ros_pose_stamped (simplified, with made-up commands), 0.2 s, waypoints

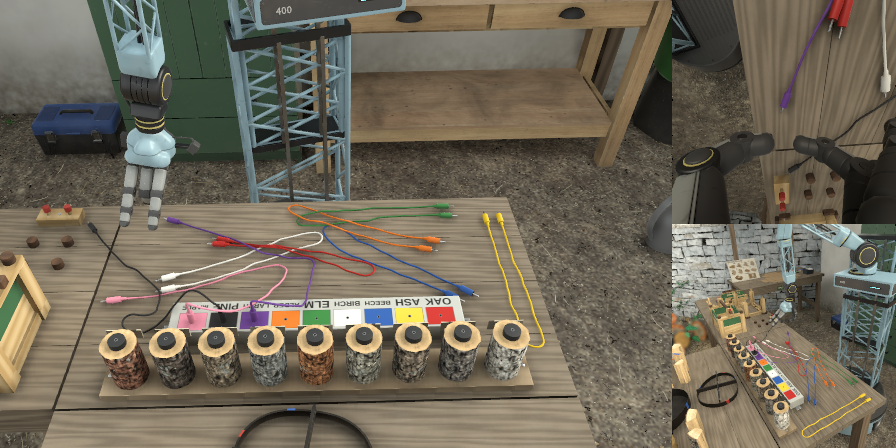R 311 -414 885, 3 -15 -99, 94 -33 8, 22, tips 0 -24 158, 30 125 157, 0 21 160, -30 123 159. Camera 1418 -291 1751, -70 19 -69, 28 96 -1
pose: {position: {x: 0.3113, y: -0.4138, z: 0.8848}, orientation: {x: 0.814, y: 0.575, z: -0.033, w: 0.070}}
gripper: {position: 0.0218}
thumb: {thumb_x: 0.0000, thumb_y: -0.0237, thumb_z: 0.1578}
index: {index_x: 0.0303, index_y: 0.1246, index_z: 0.1568}
middle: {middle_x: 0.0000, middle_y: 0.0214, middle_z: 0.1600}
ring: {ring_x: -0.0303, ring_y: 0.1227, ring_z: 0.1588}

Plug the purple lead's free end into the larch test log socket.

pose: {position: {x: 0.3214, y: -0.4015, z: 0.8626}, orientation: {x: 0.855, y: 0.513, z: -0.038, w: 0.068}}
gripper: {position: 0.0220}
thumb: {thumb_x: 0.0000, thumb_y: -0.0243, thumb_z: 0.1586}
index: {index_x: 0.0303, index_y: 0.1243, index_z: 0.1571}
middle: {middle_x: 0.0000, middle_y: 0.0213, middle_z: 0.1605}
ring: {ring_x: -0.0303, ring_y: 0.1249, ring_z: 0.1568}
